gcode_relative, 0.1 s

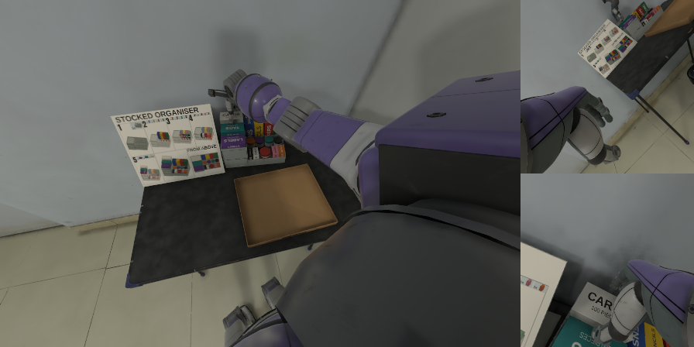R 674 -305 938, 8 13 -99, 87 -49 1, 40, tips 14 9 124, 14 84 125, 7 43 73, -10 40 65. L 176 455 881, 27 3 -96, -81 54 -21, 40, tips 15 -19 124, 24 -74 125, 6 -75 125, -10 -40 66. Base. Head -35 55. Camera 72 -41 1417, 47 -33 -82, -57 -82 0

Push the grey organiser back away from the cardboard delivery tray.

T1 G91 G1 X0.0 Y0.0 Z1.9 A0.0 B0.0 C0.0 S37.6
T1 M100 (thumb) 0.9 2.9 0.0
T1 M100 (index) 1.0 -1.9 0.0
T1 M100 (middle) 0.0 -0.4 1.0
T2 G91 G1 X0.0 Y0.0 Z0.0 A0.0 B0.0 C0.0 S40.1
